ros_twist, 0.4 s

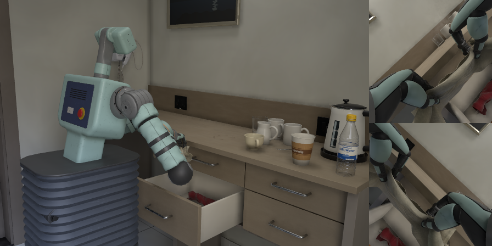R 429 -119 803, 39 13 -91, 91 11 41, 0, tips 12 31 105, 18 42 106, 3 42 106. L 428 9 803, 39 -13 -91, -90 12 -41, 0, tips 13 -32 105, 18 -43 106, 4 -42 106. Base. Camera -674 -1306 1259, 67 71 -20, 73 -69 2

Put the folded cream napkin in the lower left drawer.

right_twist: {linear: {x: -0.003, y: -0.083, z: -0.072}, angular: {x: -0.01, y: 0.17, z: 0.03}}
right_gripper: {position: 0.000}
right_thumb: {thumb_x: 0.000, thumb_y: 0.000, thumb_z: 0.000}
right_index: {index_x: 0.000, index_y: 0.000, index_z: 0.000}
right_middle: {middle_x: 0.000, middle_y: 0.000, middle_z: 0.000}
left_twist: {linear: {x: -0.003, y: -0.084, z: -0.071}, angular: {x: 0.02, y: 0.18, z: -0.02}}
left_gripper: {position: 0.000}
left_thumb: {thumb_x: 0.000, thumb_y: 0.000, thumb_z: 0.000}
left_index: {index_x: 0.000, index_y: 0.000, index_z: 0.000}
left_middle: {middle_x: 0.000, middle_y: 0.000, middle_z: 0.000}
cmd_vel: {linear: {x: 0.000, y: 0.000}, angular: {z: 0.000}}
